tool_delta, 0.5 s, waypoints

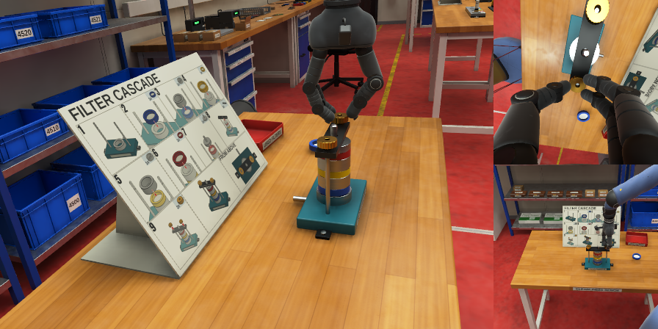R 153 239 744, 0 100 0, -98 0 20, 19, tips 0 -20 175, 15 22 178, -15 20 179. Base. Camera 1254, -4 41 91, 100 9 0

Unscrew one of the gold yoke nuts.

R504498500500500506499t500499500i500501500m500501500 B500500500
